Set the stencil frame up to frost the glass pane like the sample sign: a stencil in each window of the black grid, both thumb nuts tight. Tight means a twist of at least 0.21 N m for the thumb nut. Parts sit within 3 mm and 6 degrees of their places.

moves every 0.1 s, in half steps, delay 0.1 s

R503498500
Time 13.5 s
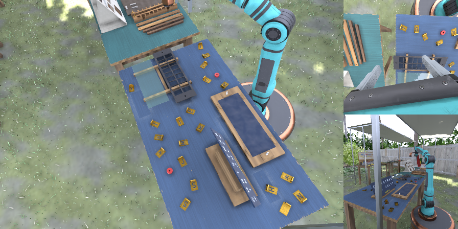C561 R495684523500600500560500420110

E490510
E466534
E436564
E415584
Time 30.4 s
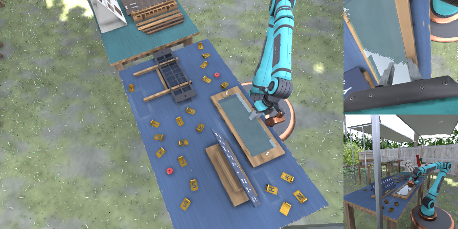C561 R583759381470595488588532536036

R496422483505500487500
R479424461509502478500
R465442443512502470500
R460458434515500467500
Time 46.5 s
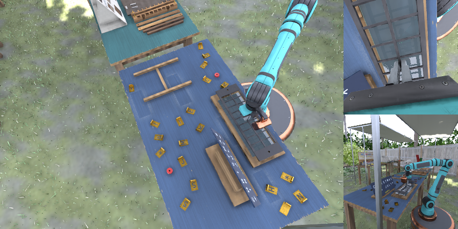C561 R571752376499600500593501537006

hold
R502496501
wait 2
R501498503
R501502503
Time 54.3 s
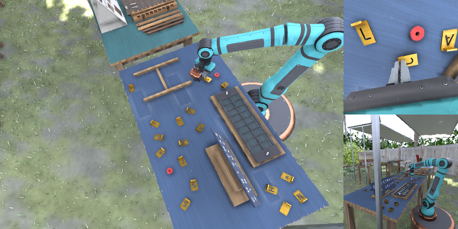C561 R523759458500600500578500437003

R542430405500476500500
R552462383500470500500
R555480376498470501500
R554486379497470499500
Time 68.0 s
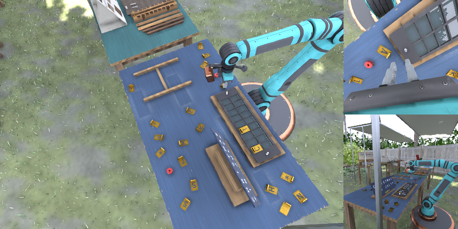C561 R547744430500600499497499400024

R475496607504588500500
R471498610504590499500
R470500613502592499500
R470502617504596500500
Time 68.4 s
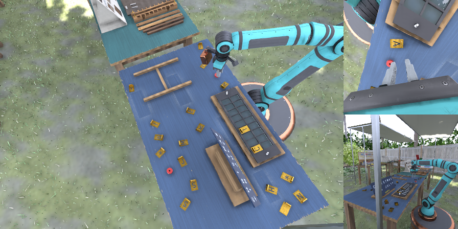C561 R542743450500600499444499417024

R470504623504602499500
R469508632503606500500
R468508637503612499500
R466510640503614499500
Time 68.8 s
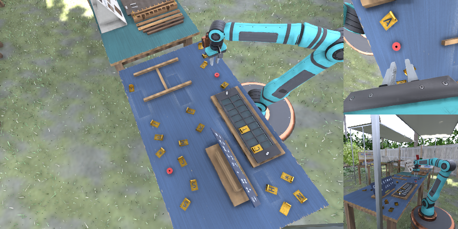C561 R537744472500600499405500469024

R465510642502616499500
R466510643502616498500
R466510642502616500500
R466510642502616499500
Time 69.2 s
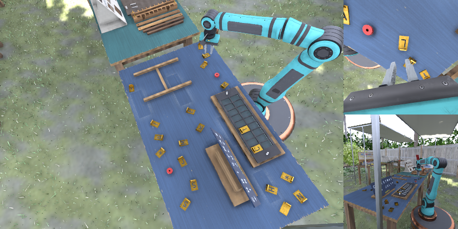C561 R530746497500600499409501541024

R467510642502616499500
R469514641502616499500
R471526629501606498500
R475544612503592499500
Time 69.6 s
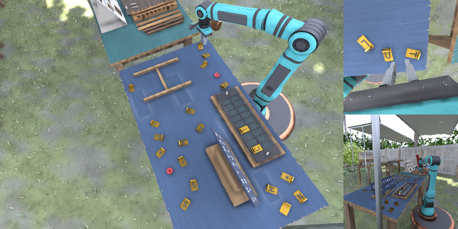C561 R524748523500600499460501592024

R483552574503560499500
R493550537502532498500
R499532510
hold
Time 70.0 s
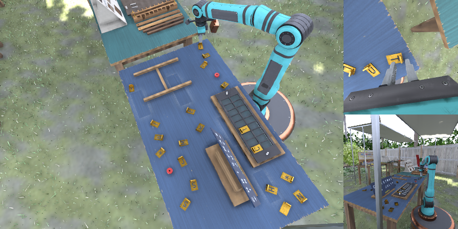C561 R521757535500600499494501600024

hold
R502500500
hold
hold
hold
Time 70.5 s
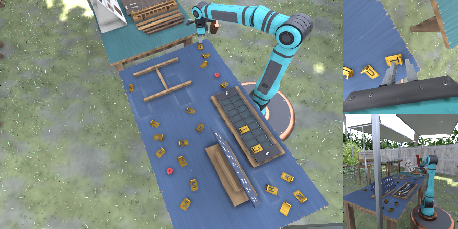C561 R521758535501600500495500600024

R502508500
R504520500
R504530500
R504528498
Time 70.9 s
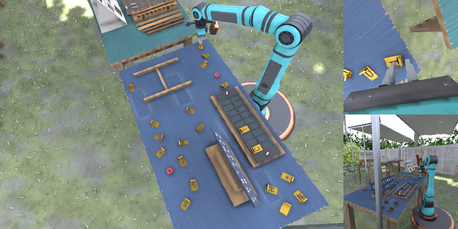C561 R521761535501600500495500600024

R502518498
hold
hold
hold
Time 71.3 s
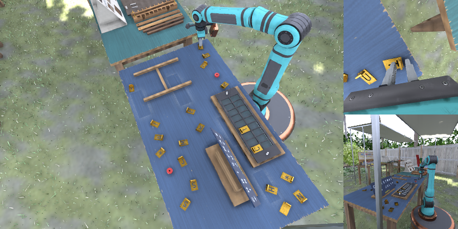C561 R521764535501600500495500600024

hold
hold
R502498500500500502476
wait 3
R504486500
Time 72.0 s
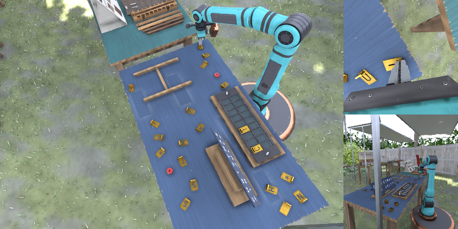C561 R521764535500600500495500600004

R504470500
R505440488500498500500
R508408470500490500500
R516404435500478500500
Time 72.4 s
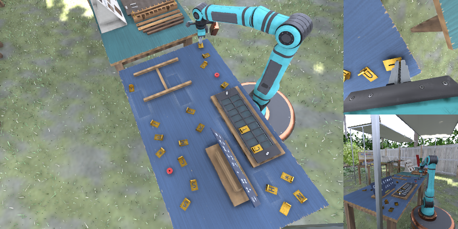C561 R521760535500600500494500600003

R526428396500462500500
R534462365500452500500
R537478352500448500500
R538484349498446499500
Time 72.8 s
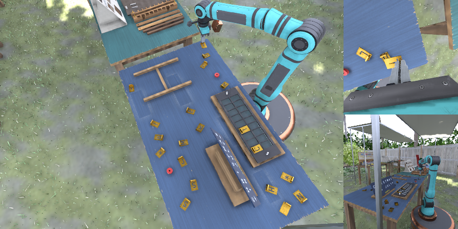C561 R525746518500600501474500597000

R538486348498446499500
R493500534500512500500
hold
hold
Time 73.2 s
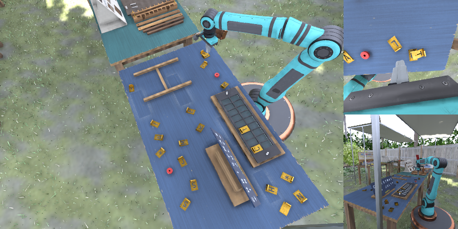C561 R530743496500600502450498586000

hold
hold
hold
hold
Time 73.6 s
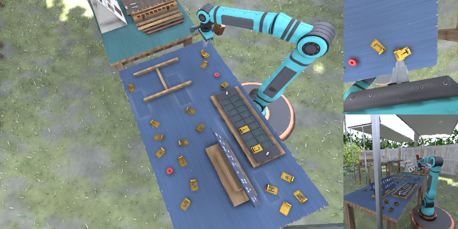C561 R527745508501600501463500593000

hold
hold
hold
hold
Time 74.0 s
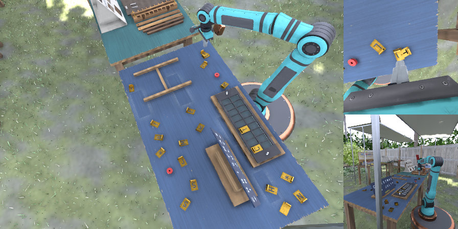C561 R527745508501600501463499593000

R504498501500500500524
hold
hold
hold
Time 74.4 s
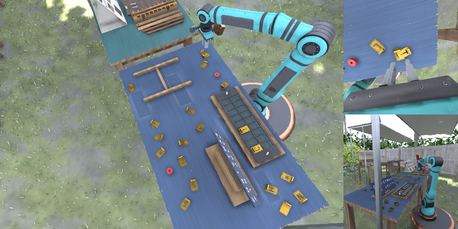C561 R527745509501600501463499593024

R501500503499498502500
R496504511499486502500
R490514524499472502500
R485538535499460502500
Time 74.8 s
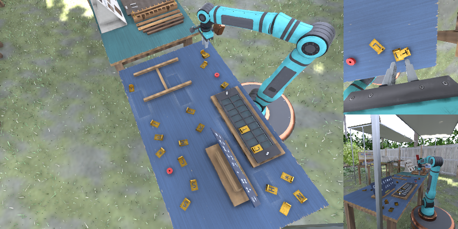C561 R526745510500600501459499591024

R484558537499458502500
R489562526500470500500
R497550512
R502528501
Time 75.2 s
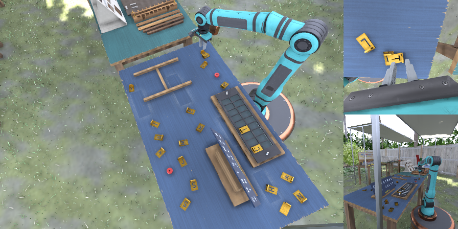C561 R523755516500600500439500579024

hold
hold
hold
hold
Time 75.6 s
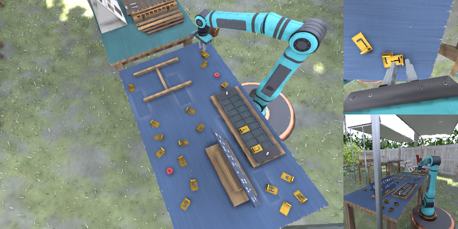C561 R523758516500600500439500579024

hold
hold
hold
hold
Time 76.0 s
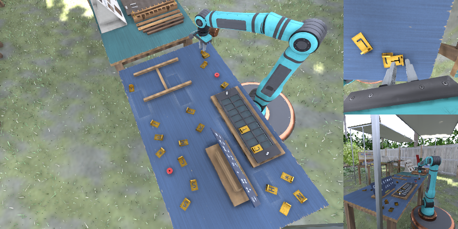C561 R523758515500600500439500579024

hold
hold
hold
hold
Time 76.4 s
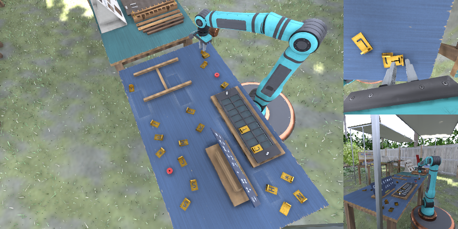C561 R523758515500600500439500579024

hold
R504498501
R504502501502504501500
R505506504500510500500
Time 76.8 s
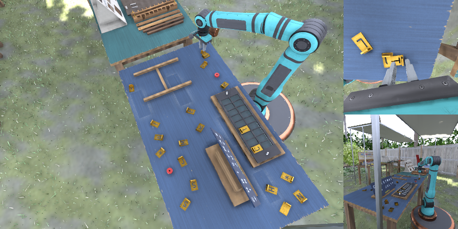C561 R524758516500600500439500579024

R504510505499512502500
R504510505499512502500
R503512502
R503510502500504500500
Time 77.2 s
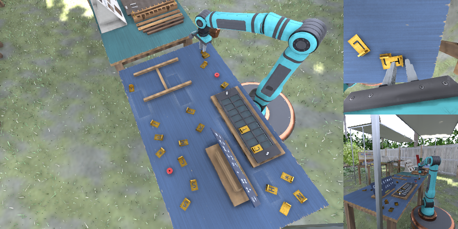C561 R524760516499600500445500583024

R503512502
R503510502500502500500
R503512499
R503508499500502500500
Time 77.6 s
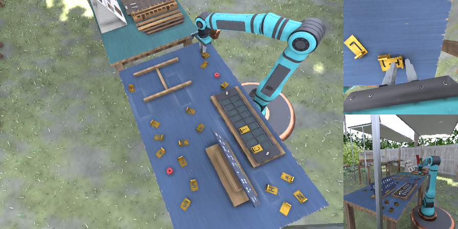C561 R524763517499600500446500584024

hold
hold
hold
hold
R503498499500500500476
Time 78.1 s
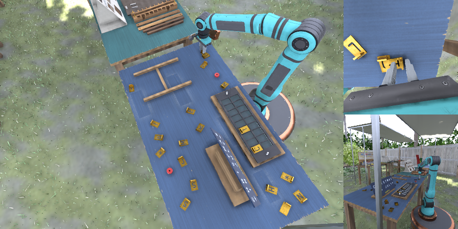C561 R524764517500600500447500585024

hold
hold
hold
R502498501
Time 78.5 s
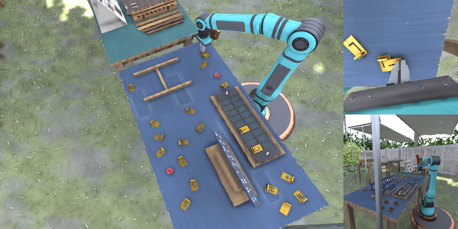C561 R524763516500600500447500585004

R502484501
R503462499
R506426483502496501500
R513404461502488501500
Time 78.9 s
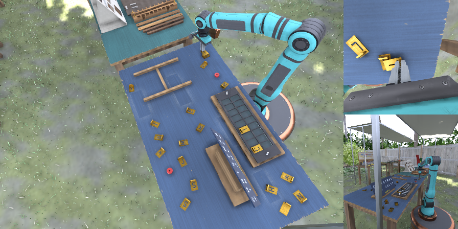C561 R524759517500600500447500585003

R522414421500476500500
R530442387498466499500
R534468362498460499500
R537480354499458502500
